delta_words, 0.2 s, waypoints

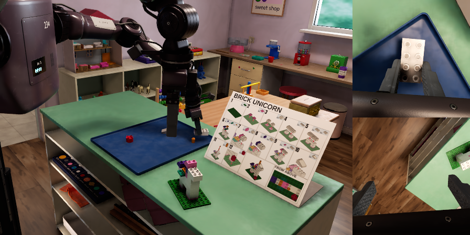R 6 267 630, 0 100 0, 4 0 100, 110. L 131 591 1285, 26 97 2, 9 0 -100, 30. Base. Camera 644, 2 38 92, 100 -5 0

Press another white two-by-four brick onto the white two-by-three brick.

R left 1 tipaway 0 L left 11 up 30 near 36 cw 7 close 30 B500500500
